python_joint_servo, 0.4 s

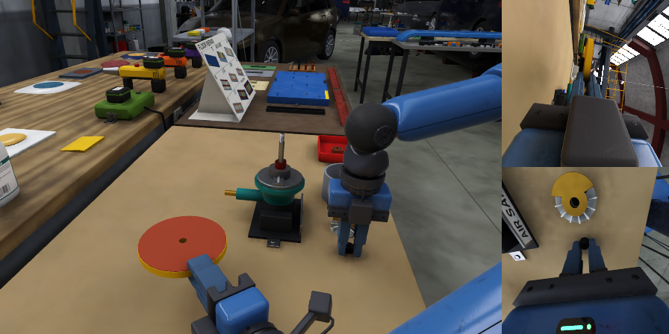R joints -37 1 80 0 -81 -67, 359 -3 16, 0 0 -100, -97 -25 0, 16. L joints 29 9 39 107 -72 -45, 523 230 95, 80 -59 0, 0 0 100, 10. Torso joints 845. Base. Camera 336 523 416, 34 -83 -44, -92 -39 1
right.servo_j([-0.650, 0.016, 1.392, 0.004, -1.406, -1.170])
right.gripper.move(0.016)
left.servo_j([0.508, 0.153, 0.679, 1.870, -1.261, -0.786])
left.gripper.move(0.010)
torso.move(0.845)
base.move(0.000, 0.000, 0.000)

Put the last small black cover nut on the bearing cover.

right.servo_j([-0.648, -0.002, 1.502, 0.004, -1.498, -1.172])
right.gripper.move(0.000)
left.servo_j([0.509, 0.152, 0.679, 1.872, -1.264, -0.787])
left.gripper.move(0.000)
